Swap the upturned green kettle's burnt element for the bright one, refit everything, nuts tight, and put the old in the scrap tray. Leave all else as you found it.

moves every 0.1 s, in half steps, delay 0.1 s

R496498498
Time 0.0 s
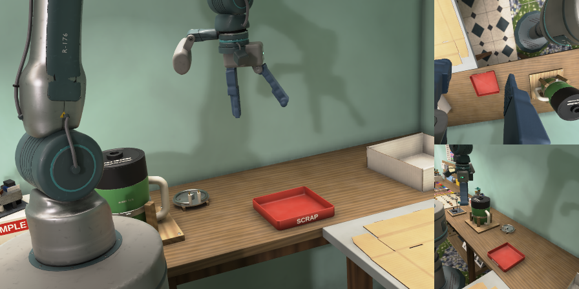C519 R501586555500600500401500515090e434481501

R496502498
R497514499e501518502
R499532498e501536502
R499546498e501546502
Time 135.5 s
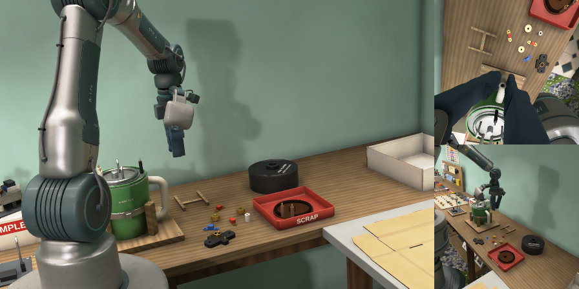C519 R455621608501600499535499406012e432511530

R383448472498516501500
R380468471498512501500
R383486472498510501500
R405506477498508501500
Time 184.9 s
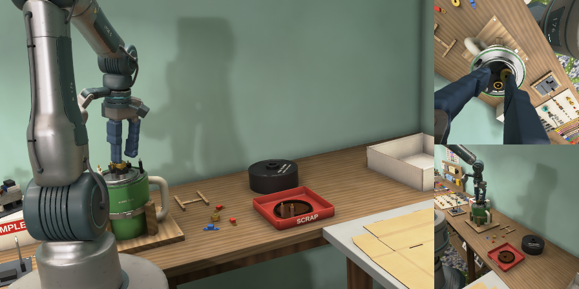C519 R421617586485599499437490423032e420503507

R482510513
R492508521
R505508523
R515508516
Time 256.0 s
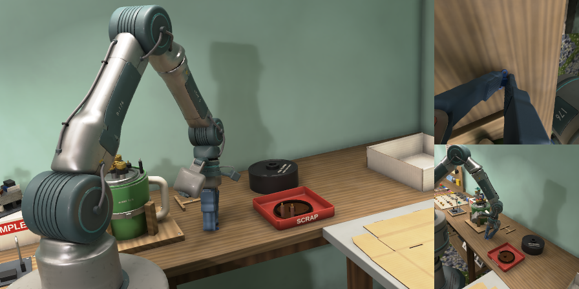C519 R474671590495596473481472406010e452534555

R497464499
R497446499500496500500
R494422499500490500500
R490396499500486500500
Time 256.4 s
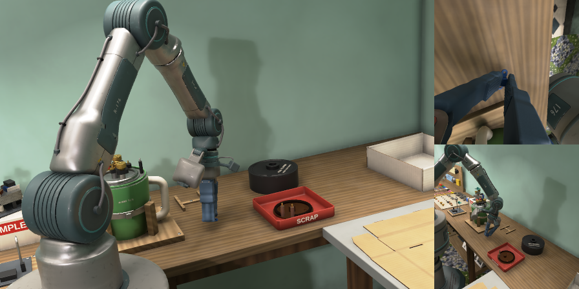C519 R474663590495596473483472405010e450531552

R478374499500480500500
R468364501500474500500
R453364504500470500500
R437370504498468501500
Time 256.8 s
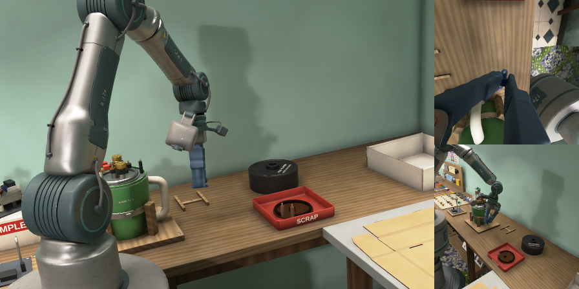C519 R469637590500596473498473404010e441519540

R419382506498468501500
R401396508498468501500
R385422509498470501500
R374454511498474501500
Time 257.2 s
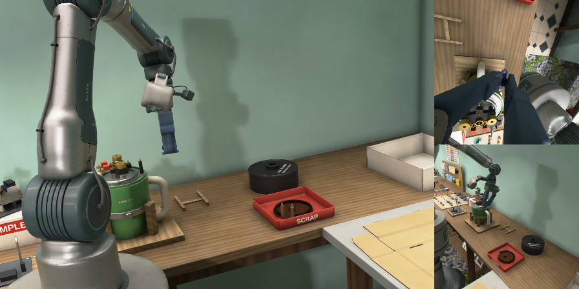C519 R452614592506596473521473406010e429510528

R386490510500480500500
R417524507501488502500
R454538503499494503500
R483532499
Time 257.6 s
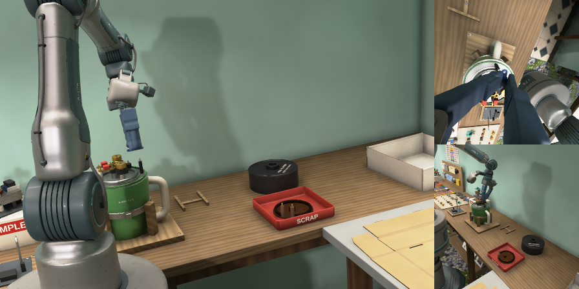C519 R431614594510596474532472409010e420508525

R496518498
hold
hold
hold
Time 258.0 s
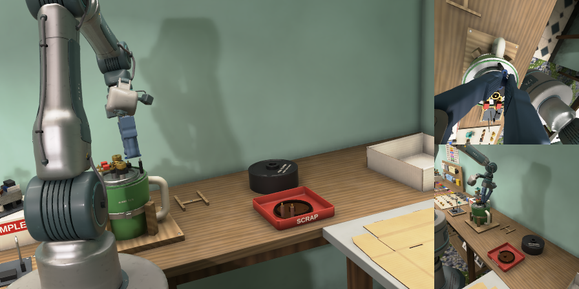C519 R430617594510596474533472410010e420509528

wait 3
R502498499
hold
R501498497
hold
hold
R501500497
R501502497500498500500
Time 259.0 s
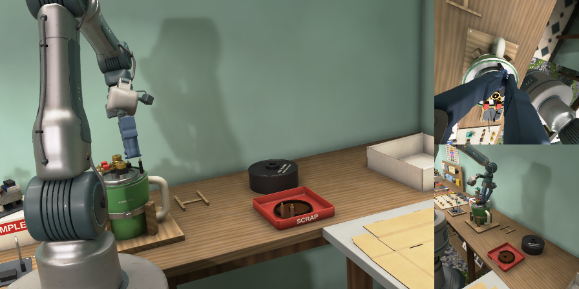C519 R430617594509596474533472410010e420509528

R499506498
R499506498
R499508498
R501506497
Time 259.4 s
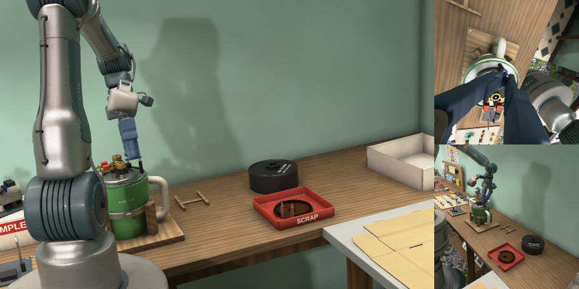C519 R430619594510596474534472410010e420509528

R501506497
R501508497
R501508497
R501506497
